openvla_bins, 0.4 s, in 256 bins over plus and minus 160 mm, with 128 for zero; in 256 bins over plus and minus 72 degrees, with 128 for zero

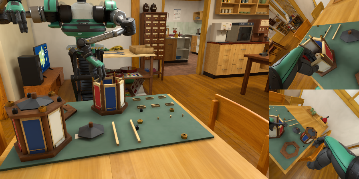R -551 -298 874, 1 94 34, 51 29 -81, 63, tips 15 7 124, 24 85 126, 6 86 125, -10 40 66, -21 39 59. L -219 -57 1017, -2 96 29, -94 -12 33, 19, tips 16 -32 124, 21 -66 125, 4 -65 123, -10 -40 66, -21 -39 60. Base. Camera 468, 0 -94 -34

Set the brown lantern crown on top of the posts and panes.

148 196 157 128 134 130 159 128 129 128 128 128 128 128 126 128 128 129 128 128 128 128 132 106 121 128 135 129 73 128 129 128 129 129 128 129 128 129 128 128 128 128 128 128 128 128 128
